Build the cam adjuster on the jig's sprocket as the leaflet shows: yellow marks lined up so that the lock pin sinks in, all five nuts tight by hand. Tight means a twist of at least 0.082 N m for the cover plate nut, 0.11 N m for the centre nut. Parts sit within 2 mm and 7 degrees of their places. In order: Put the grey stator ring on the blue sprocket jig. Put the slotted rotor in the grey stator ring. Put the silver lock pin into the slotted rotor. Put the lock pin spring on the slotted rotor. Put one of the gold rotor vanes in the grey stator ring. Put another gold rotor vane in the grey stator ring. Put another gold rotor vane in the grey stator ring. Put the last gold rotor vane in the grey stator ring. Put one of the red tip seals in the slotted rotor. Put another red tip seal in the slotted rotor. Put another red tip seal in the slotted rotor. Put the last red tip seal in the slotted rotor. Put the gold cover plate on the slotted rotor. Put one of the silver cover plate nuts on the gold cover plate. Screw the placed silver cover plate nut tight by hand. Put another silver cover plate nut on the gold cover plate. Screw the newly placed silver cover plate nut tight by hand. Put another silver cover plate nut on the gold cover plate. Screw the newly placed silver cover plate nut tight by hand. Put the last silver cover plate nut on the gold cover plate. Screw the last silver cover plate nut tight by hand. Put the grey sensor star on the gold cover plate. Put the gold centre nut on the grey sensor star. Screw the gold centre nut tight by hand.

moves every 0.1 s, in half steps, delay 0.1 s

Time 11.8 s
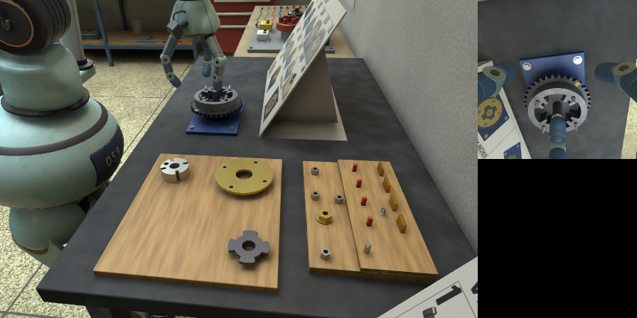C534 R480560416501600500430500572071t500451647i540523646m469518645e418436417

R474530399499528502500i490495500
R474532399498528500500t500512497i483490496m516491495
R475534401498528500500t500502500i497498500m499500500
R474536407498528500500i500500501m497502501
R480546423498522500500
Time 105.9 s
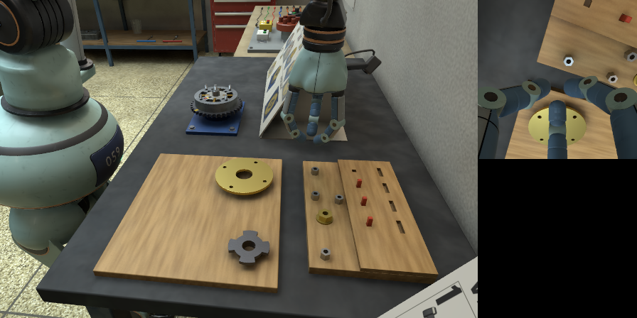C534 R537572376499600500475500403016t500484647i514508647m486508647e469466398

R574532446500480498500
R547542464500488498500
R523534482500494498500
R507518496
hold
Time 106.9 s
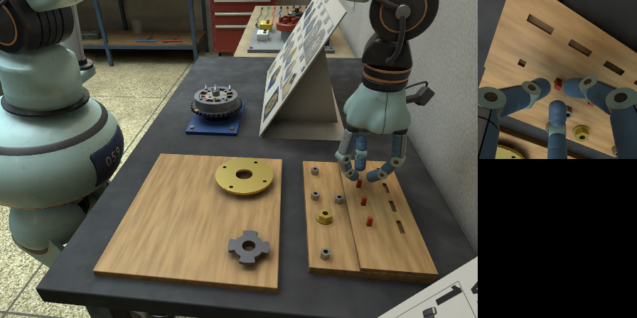C534 R551582365500600500488500401016t500484647i514508647m486508647e479480392

R500516500t500505500i495497500m505497500
R500510500
Rt500505500m505497500
Rt500505500i495497500m505497500
Rt500505500i497499500m503498500
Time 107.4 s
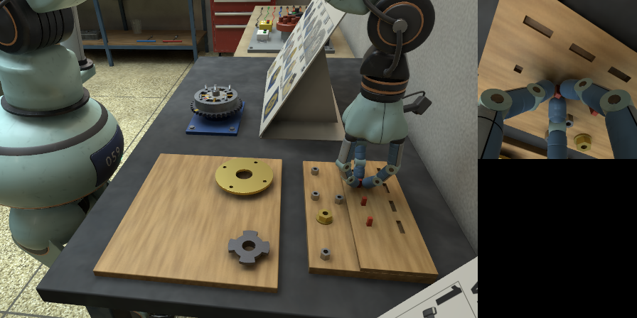C534 R551584365500600500488500401007t500488647i510506647m490506647e479481392

Rt500503500i499500499m501500499
Rt500502498i495498497m505497497
Ri495497497
R500498500
R500486500i496498498m505498498
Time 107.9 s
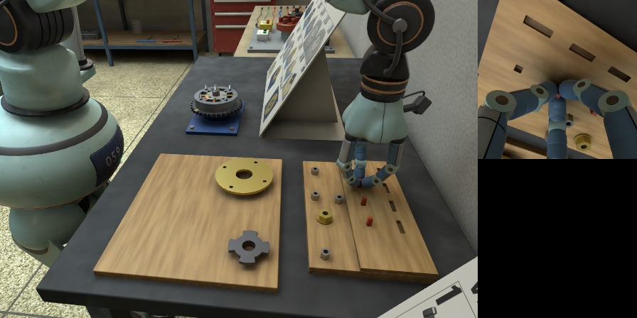C534 R551584365500600500488500401004t500491647i509505647m491505647e479481392

R498472500
R490456502500496500500
R475446506500494500500
R439452519500486500500
R402470529502478500500
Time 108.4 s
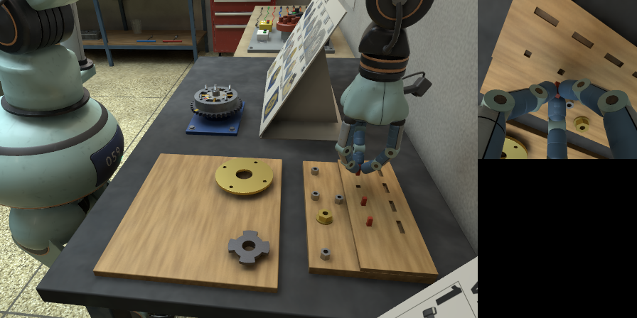C534 R547574366500600500492500400004t500490646i509505647m491505647e472470394

R383482536502474500500
R378486539500472502500
R379488547500470502500
R384490558500468502500
R398490573500468502500
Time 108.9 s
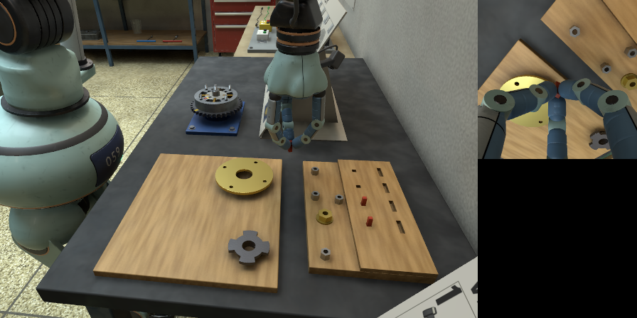C534 R519570375501600500515500401004t500490646i509505647m491505647e456453401

R410488589500466502500
R429488601500466502500
R446490613500468502500
R463490622502470501500
R476490625502470501500
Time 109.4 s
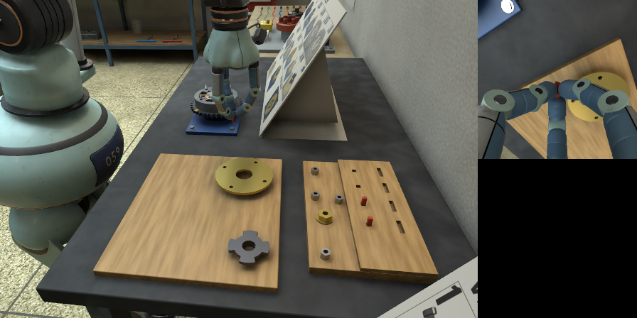C534 R497567400501600499544499410004t500490646i509505647m491505647e438441412

R483492627502470500500
R486496623500472500500
R489516595502480501500
R493532567502486501500
R498530535
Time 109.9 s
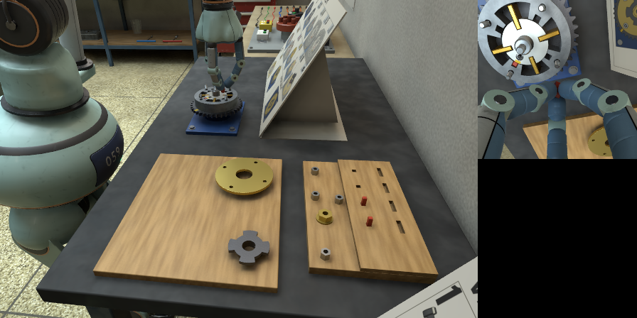C534 R491567430501600499564499423004t500490646i509505647m491505647e433440420

R501516514502498500500
R500506502
hold
hold
R502502500496500501500
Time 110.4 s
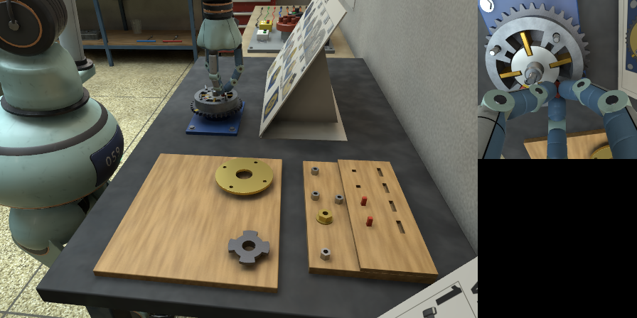C534 R491571435501600500567500425004t500490646i509505647m491505647e437441422

R501504498494500501500
R500506500
R500508500
R500510500
R500512500
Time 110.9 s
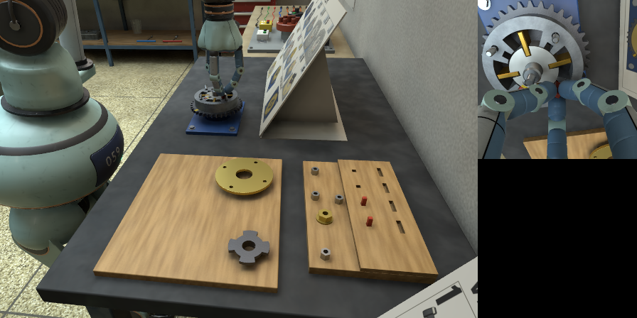C534 R491572435500600498567498426004t500490646i509505647m491505647e439442422

hold
hold
hold
Rt500501500i498499499m503499499
Rt500501500i499500500m501500500
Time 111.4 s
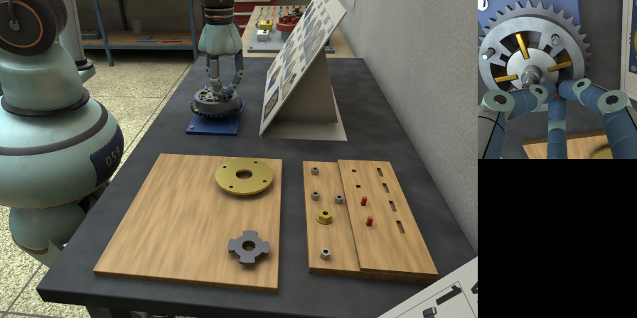C534 R491574435500600498567498425004t500490646i509505647m491505647e440442423

Rt500498500i502501500m498501500
Rt500496500i504502500m496502500
hold
Rt500496500
hold
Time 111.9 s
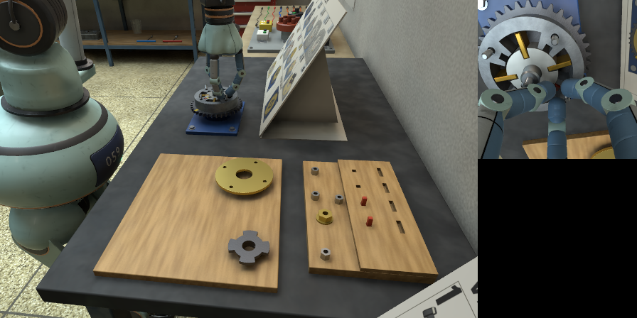C534 R491574435500600498567498425009t500489646i512506647m488506648e440442422

Rt500496501
R501486498t500493502i501501500m498501500
R504460491500498500500t500492502m498501499
R517454465500492500500t500496501i500501499m499501499
R535472428500482500500t500501500
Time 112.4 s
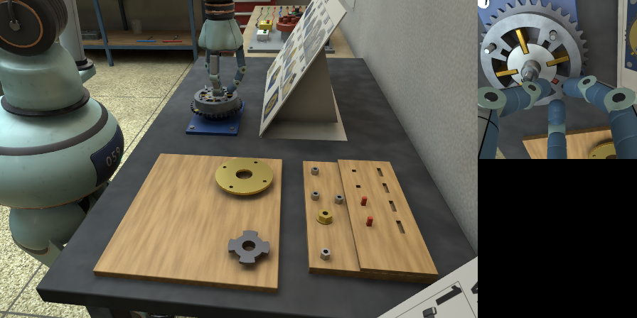C534 R491570434500600498567498426016t500483647i514507647m486507647e437441422

R553494401500476502500
R561506391500476502500
R566510394500476500500
R570512395500474500500
R574514396500472500500
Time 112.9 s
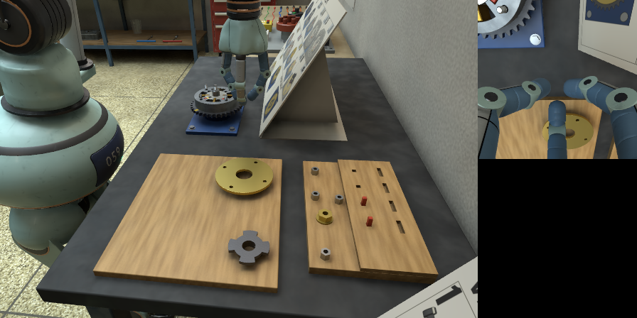C534 R505567410500600499580500440016t500484647i514508646m486508647e443444415

R577514400500472498500
R580514401500474498500
R580512401500474500500
R580514403500474500500
R580514405500474498500
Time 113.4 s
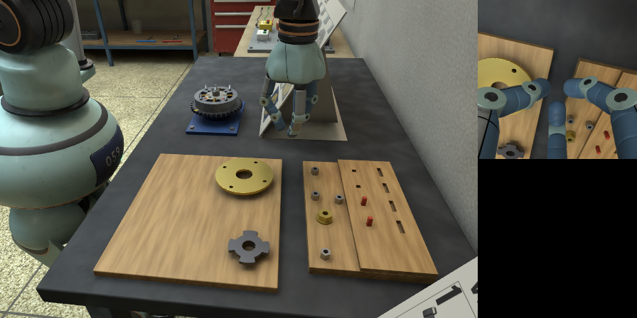C534 R527570380499600500593501464016t500484647i514508646m486508647e463459400

R582514403500474498500
R580516405500474498500
R568526420500478498500
R547540446500486498500
R526540469500492498500
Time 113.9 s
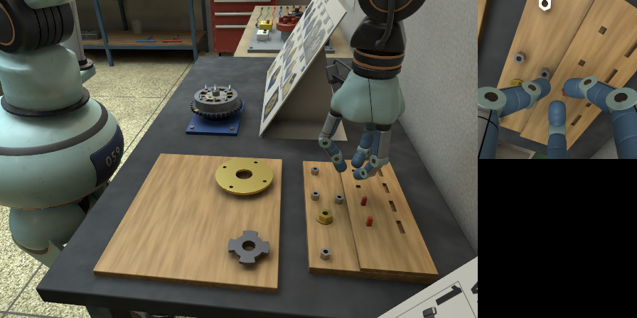C534 R546575358499600500599501485016t500484647i514508646m486508647e474475389

R511526487
R503510497
hold
R500502502
hold
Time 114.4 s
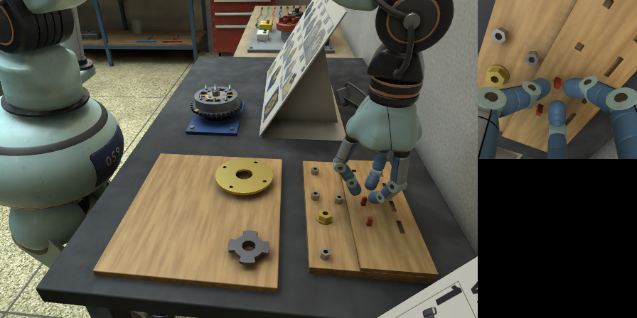C534 R550580353500600500599500488016t500484647i514508646m486508647e478482386

hold
R498508500500498500500
R498516500
R498518500
R500516500t500505500i496498500m505497500
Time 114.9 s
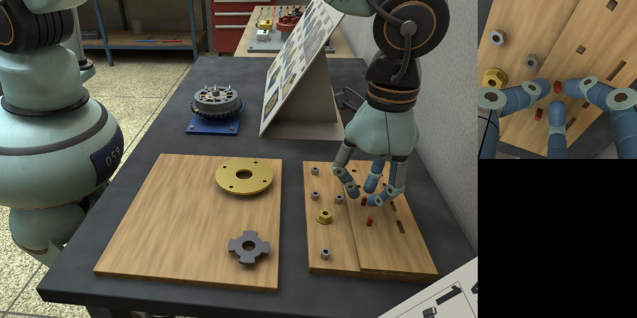C534 R549583354500600500599500489016t500484647i514508646m486508647e478483386

hold
Rt500505500i496498500m505497500
R500500500t500505500i496498500m505497500
Rt500505500i496498500m505497500
Rt500501499i499499499m502499498
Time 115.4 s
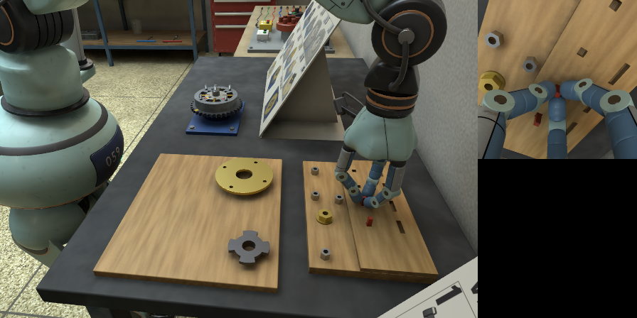C534 R549584354500600500599500489005t500490647i510506647m491505648e479484386

R500498500t500502498i497498498m504498497
R500488500
R500474500
R497458505500498500500t500502499
R489450515500496500500
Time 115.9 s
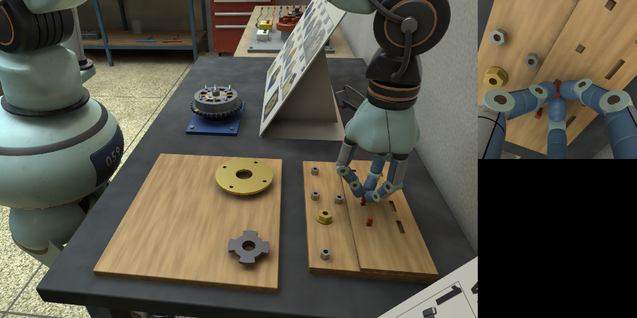C534 R549580354500600500599500489004t500490646i510506647m492505647e478482387

R467454543500488500500
R445466570500480500500
R433478590500476500500
R428484597500474500500
R426488597500472502500
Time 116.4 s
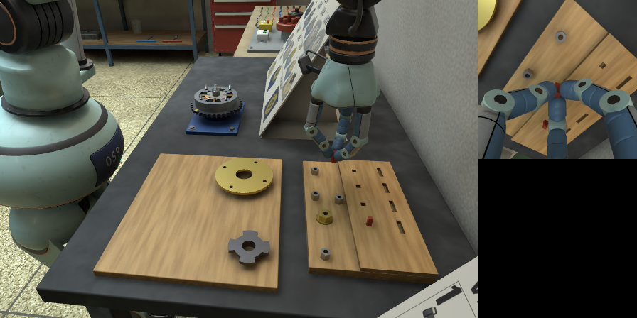C534 R535571372501600500600499507004t500490647i510506647m492505647e466462398

R428490597500472502500
R431492598500474502500
R433490598500474502500
R437490599500474502500
R438490603502474500500
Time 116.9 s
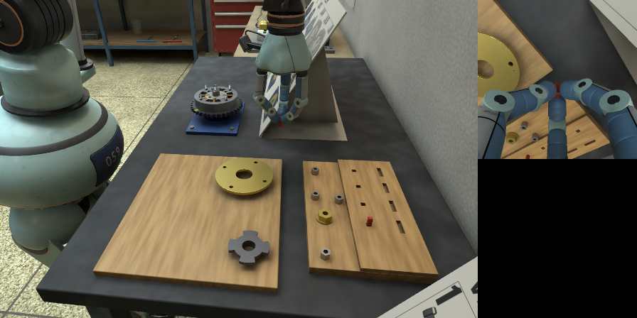C534 R518569396501600499595500530004t500490647i510506647m492505647e454451408

R440490604502474500500
R444490602500474502500
R446490603500474502500
R447492605502474501500
R447494607502472501500
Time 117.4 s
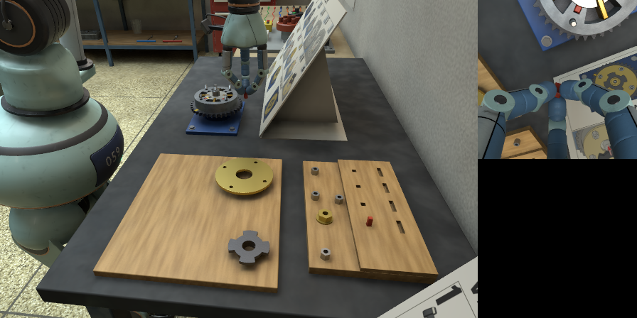C534 R501566427501600499584499555004t500490647i510506647m492505647e439442420

R451498600500476500500
R463514579500480500500
R475530551502488501500
R489530525502494501500
R498516509m503499499
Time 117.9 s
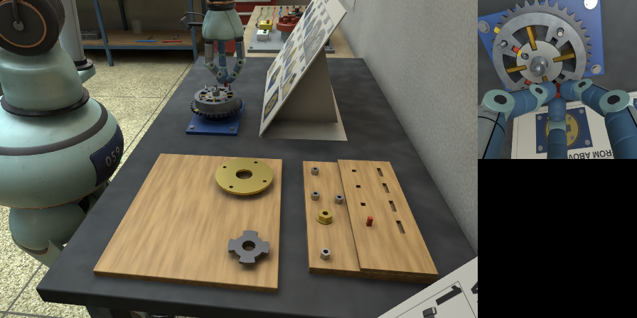C534 R492569445501600499575500566004t500490647i510506647m492505647e437441424

R500506500
hold
hold
hold
R502502500500506500500
R500502500501514498500
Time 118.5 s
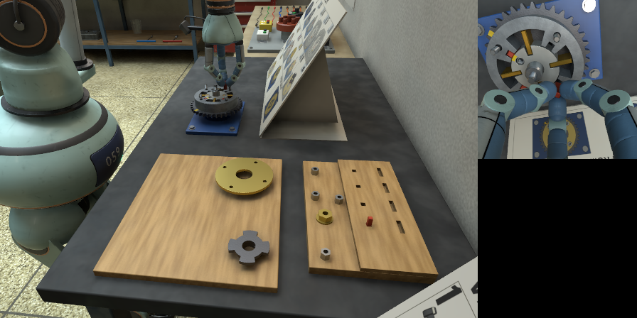C534 R492571445501600499574499567004t500490647i510506647m492505647e439442425

R500502502501518498500
R500504502501516498500
R500506500500510500500
R500508498500504500500
R500510500
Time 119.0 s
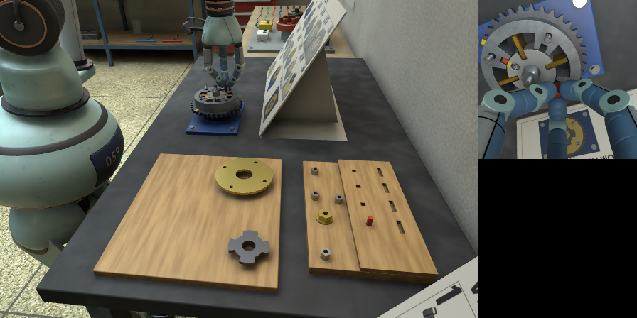C534 R492572445502600500582498557004t500490647i510506647m492505647e439442425

R500510500
R500506500
hold
R500502500
hold
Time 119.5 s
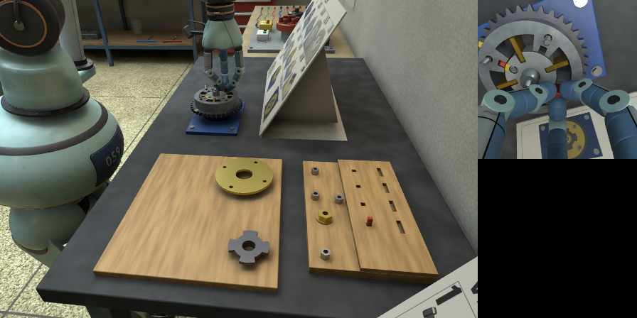C534 R492574445503600500582498557004t500490646i510506647m492505647e440443425

R500500500t500501500m502499499
Ri499500500m501500500
Rt500499500i501501500m499501500
Rt500497500i503502500m497502500
Rt500496500i503502500
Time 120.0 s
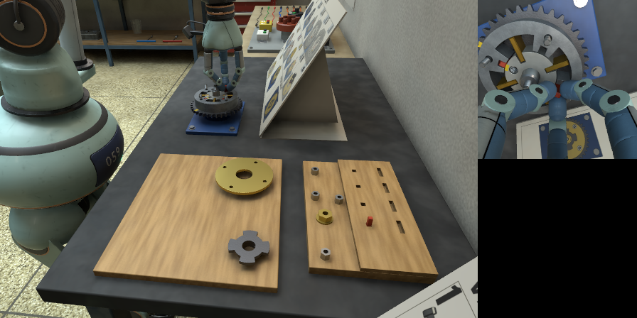C534 R492574445503600500582498557005t500490647i510506647m491505648e440443425

hold
Rt500496500i501500500
Rt500496501m499500500
R500496498t500494501i501500500m497502500
R502474491t500493502
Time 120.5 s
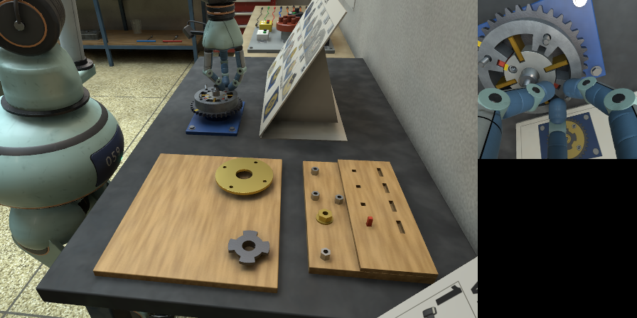C534 R492574445503600500582498557010t500488645i513508647m488507647e441443426

R507452478500504500500t500493502m498501500
R524460443500512500500t500497501
R540482408500518502500t500501500
R552500389500520502500m500500499
R555508384500522500500
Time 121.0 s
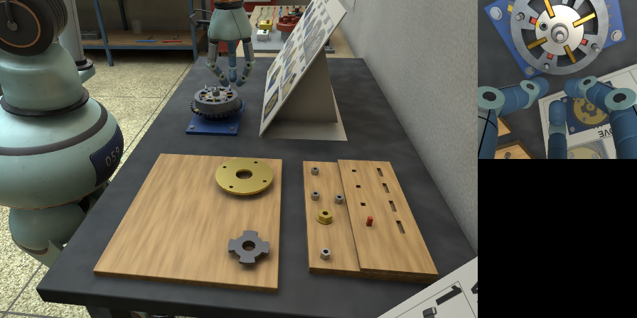C534 R500566427502600501588498547016t500483647i514508647m486508647e438441419

R553510383500524500500t500501500
R553510383498524500500
R557512382498522500500
R557512386498522500500
R562512387498522499500
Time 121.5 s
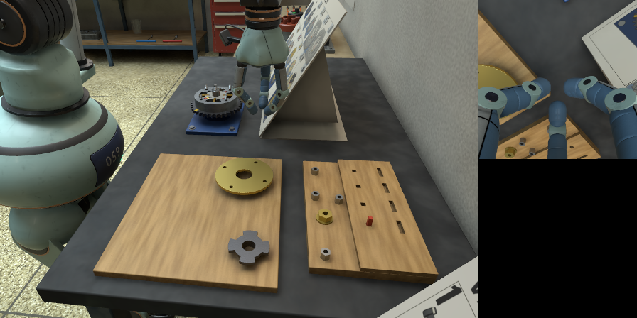C534 R513569399501600501596499529016t500484647i514508647m486508646e448446411

R564512386498522500500
R567512390498522500500
R569510391498524500500
R570510393498524500500
R570512393498522499500
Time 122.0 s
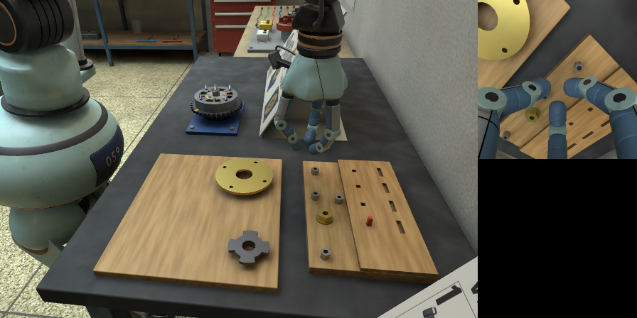C534 R531571369500600501600500508016t500484647i514508647m486508646e462459398

R570514395498522499500
R567518400498520499500
R552532422498516500500
R537544448498512500500
R519534475
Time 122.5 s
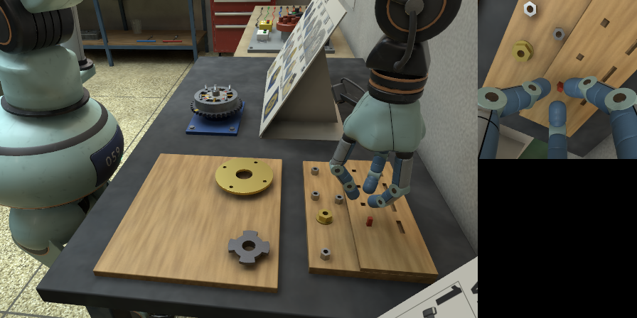C534 R547577344499600500600501490016t500484647i514508647m486508646e475480383

R506518492
hold
R500502502500500498500
hold
hold
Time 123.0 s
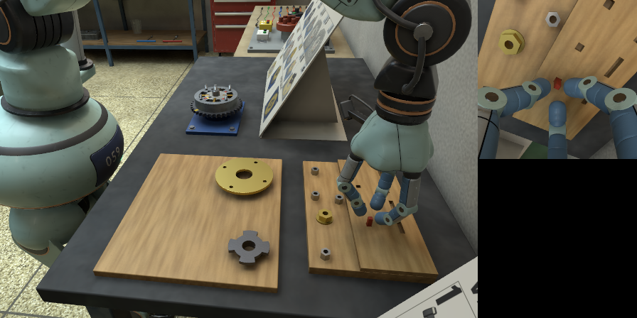C534 R548580342500600500599500489016t500484647i514508647m486508646e477486381

R500508500500498500500
R498516500
R498518500
R500514500t500506500i495497500m504498501
R500510500
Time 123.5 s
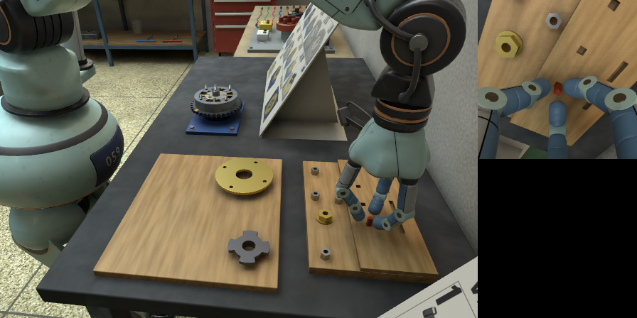C534 R548583342500600500599500490016t500484647i514508647m486508646e478487381

Rt500506500i495497500m504497500
Rt500506499i494497499m506497499
Rt500506499i494497499m505497499
Rt500502499i496498498m503498498
R500498500t500502498m504498497
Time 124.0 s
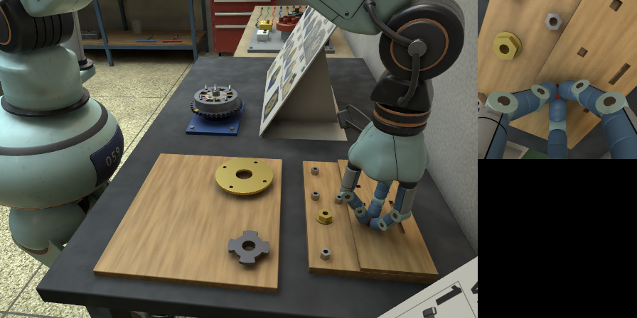C534 R548584342500600500599500490004t500492647i508505648m490506648e478487381

R500488500
R500474500500498500500
R497456505500496500500
R490446517500490500500
R470452548500470500500
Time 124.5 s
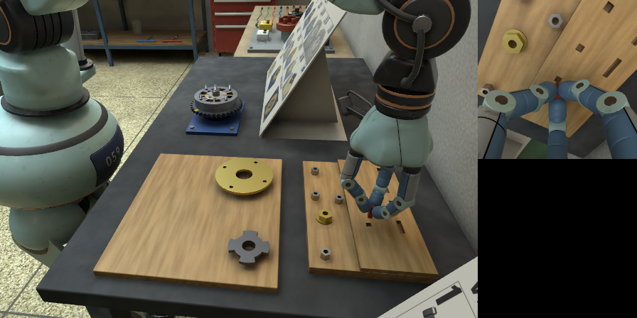C534 R548577343500600500600500492004t500491646i508505647m490506647e477484381

R451468579500448500500
R438478597500436500500
R435486601502432500500
R435490601502432501500
R434490604500432502500
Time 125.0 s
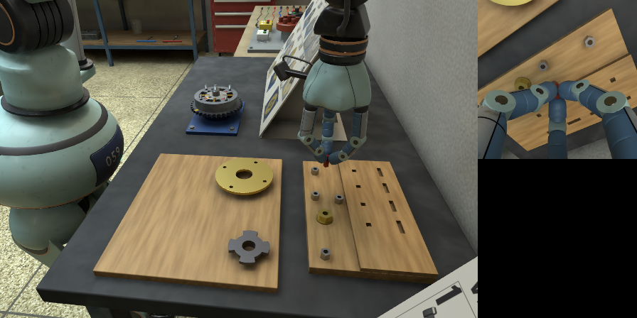C534 R533570366501600500590499543004t500491646i508505647m490506647e466464394

R434490604500432500500
R434488604502432500500
R434488604502432501500
R433490602500432502500
R435490601500432502500
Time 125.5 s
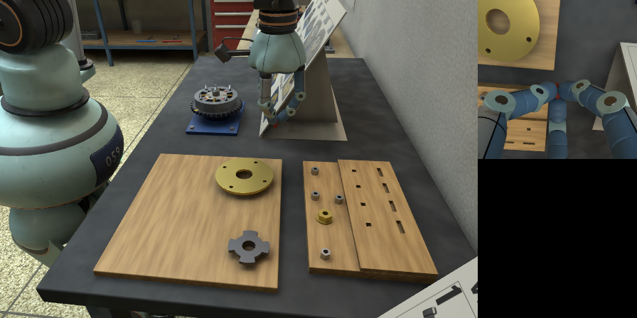C534 R515567394501600500547500588004t500491646i508505647m490506647e452449408

R435490601500432502500
R435490601502432501500
R435490601502432501500
R436490603502432500500
R436490603500432500500
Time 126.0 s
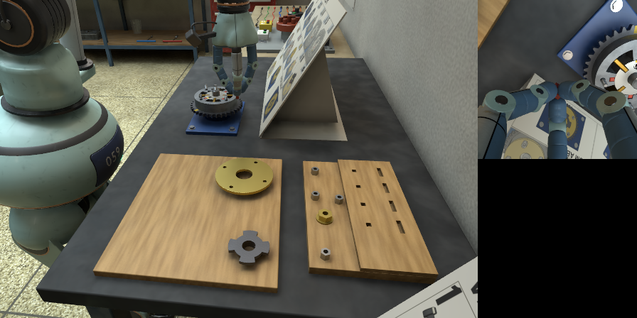C534 R497565422502600500484501599004t500491646i508505647m490506647e437441417

R437494599500434502500
R442502594502436501500
R457524572502452501500
R472542546502470501500
R490536521
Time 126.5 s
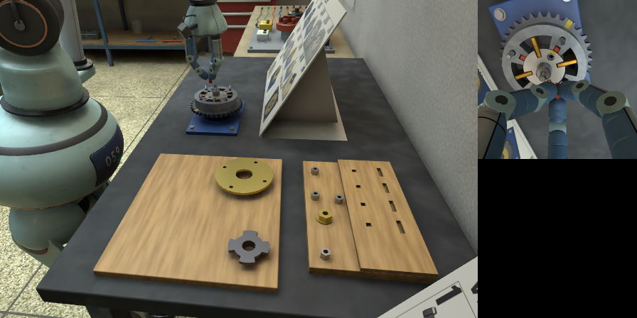C534 R482567445502600500435501576004t500491646i508505647m490506647e429438422

R497518507
R500506500500500500500
hold
hold
Rt500502499i496498497m503498498
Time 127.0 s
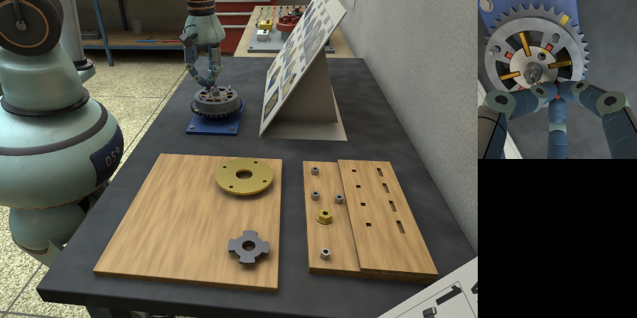C534 R481571446501600500433501574004t500491646i508505647m490506647e433439424

hold
R502502501502498501500
R502504501505498505500
R502506500
R500508498
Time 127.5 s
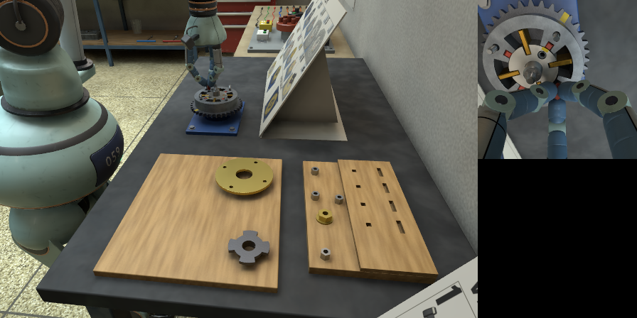C534 R482572447499600502432498574004t500491646i508505646m490506647e434440424

R498510500
R498510500
R500508500
hold
hold
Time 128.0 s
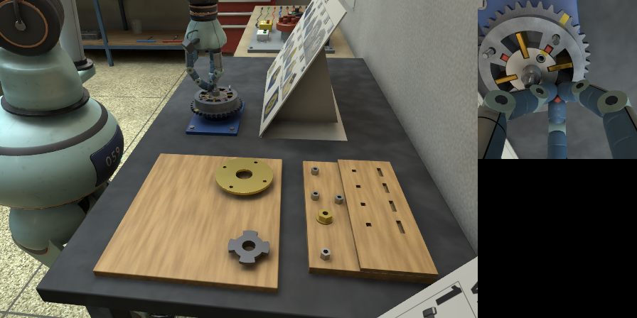C534 R482574447499600502432498574003t500491646i508504646m490506646e435441425

hold
R500490500i497499500m504499499
R500482500
R500486500
hold
